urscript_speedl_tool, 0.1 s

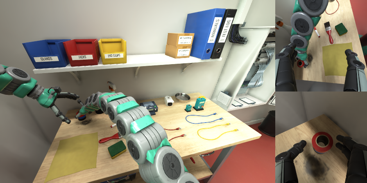R -450 571 666, -67 64 37, 39 -13 91, 80, tips 0 -49 146, 12 48 146, -12 48 146. L -344 354 450, 52 79 33, 14 30 -94, 126, tips 0 75 145, 12 -74 147, -12 -74 147. Camera 637, 0 49 87, 100 0 0

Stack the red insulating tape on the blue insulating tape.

speedl(in_tool([0.002, -0.008, -0.203, 0.00, 0.00, 0.00]), a=5) # right
rq_move(92) # right
set_thumb([0.000, 0.000, 0.000]) # right
set_index([0.000, 0.000, 0.000]) # right
set_middle([0.000, 0.000, 0.000]) # right
speedl(in_tool([-0.001, 0.000, -0.001, 0.00, 0.00, 0.00]), a=5) # left
rq_move(0) # left
set_thumb([0.000, 0.000, 0.000]) # left
set_index([0.000, 0.000, 0.000]) # left
set_middle([0.000, 0.000, 0.000]) # left
